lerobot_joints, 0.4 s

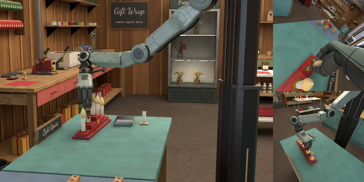R joints 35 43 46 34 -105 -111, 611 -246 159, 0 0 -100, 16 99 0, 21, tips 19 36 149, 31 76 150, 8 76 150, -14 51 68. Torso joints 824. Camera 703 1741 567, -17 -97 -17, -98 17 0
{"j1.pos": 34.9, "j2.pos": 43.5, "j3.pos": 45.9, "j4.pos": 34.1, "j5.pos": -104.5, "j6.pos": -111.2, "grip.pos": 18, "thumb_x.pos": 18.8, "thumb_y.pos": 35.7, "thumb_z.pos": 148.7, "index_x.pos": 30.8, "index_y.pos": 75.5, "index_z.pos": 150.0, "middle_x.pos": 7.9, "middle_y.pos": 76.4, "middle_z.pos": 150.2, "ring_x.pos": -13.7, "ring_y.pos": 51.3, "ring_z.pos": 67.5, "t1.pos": 823.6}

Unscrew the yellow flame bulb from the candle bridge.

{"j1.pos": 34.9, "j2.pos": 44.8, "j3.pos": 38.3, "j4.pos": 33.3, "j5.pos": -99.2, "j6.pos": -114.8, "grip.pos": 27, "thumb_x.pos": 18.8, "thumb_y.pos": 31.6, "thumb_z.pos": 148.5, "index_x.pos": 30.9, "index_y.pos": 81.0, "index_z.pos": 150.0, "middle_x.pos": 7.9, "middle_y.pos": 81.8, "middle_z.pos": 150.2, "ring_x.pos": -13.7, "ring_y.pos": 49.3, "ring_z.pos": 73.5, "t1.pos": 823.5}
